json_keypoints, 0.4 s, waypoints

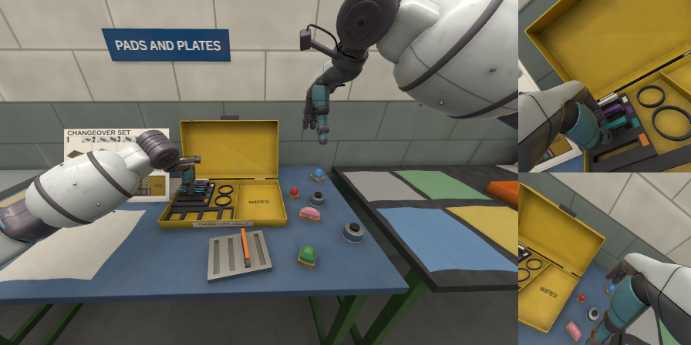R 738 -154 1173, 0 0 -100, 100 0 0, 119, tips 21 -14 152, 30 130 154, 6 130 155. L 836 272 910, 5 0 -100, -99 -13 -5, 0, tips 21 -44 153, 24 -72 155, 9 -55 79. Base. Camera 257 0 1302, 88 0 -48, 0 -100 0
{"right": {"points": [738.4, -153.6, 1293.2, 668.9, -153.6, 1173.3, 807.9, -153.6, 1173.2], "thumb": [21.3, -13.5, 151.9], "index": [30.0, 129.5, 153.6], "middle": [5.7, 130.2, 154.5]}, "left": {"points": [830.2, 272.2, 1030.2, 826.1, 270.6, 909.9, 845.9, 273.3, 910.8], "thumb": [21.3, -43.9, 153.1], "index": [24.1, -72.0, 155.1], "middle": [8.9, -55.4, 78.6]}, "base": [0.0, 0.0, 0.000]}

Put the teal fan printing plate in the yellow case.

{"right": {"points": [738.2, -153.6, 1293.4, 668.7, -153.6, 1173.4, 807.7, -153.6, 1173.4]}, "left": {"points": [828.7, 271.8, 1040.4, 823.2, 270.1, 920.0, 845.7, 273.0, 921.1], "thumb": [22.3, -41.6, 152.9], "index": [24.2, -74.4, 154.9], "middle": [8.9, -54.6, 79.0]}}
